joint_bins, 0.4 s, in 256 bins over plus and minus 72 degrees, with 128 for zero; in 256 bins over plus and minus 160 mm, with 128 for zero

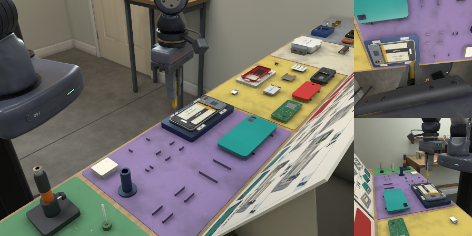R joints -18 38 97 0 45 -153, 456 132 100, 0 0 -100, -14 -99 0, 11. Torso joints 545. Base. Camera 713 -456 449, -33 77 -55, 92 38 -1

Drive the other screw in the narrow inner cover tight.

128 129 127 128 128 217 0 128 128 128 128
